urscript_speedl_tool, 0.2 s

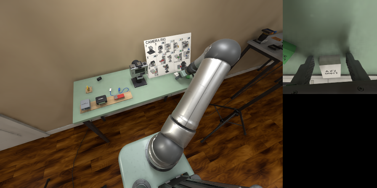R 333 648 661, -22 89 40, -88 0 -48, 58. Base. Camera 665, 0 81 59, 100 0 0

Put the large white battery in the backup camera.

speedl(in_tool([-0.001, 0.001, 0.003, 0.00, 0.00, 0.00]), a=5)
rq_move(192)
set_base([0.000, 0.000, 0.00])
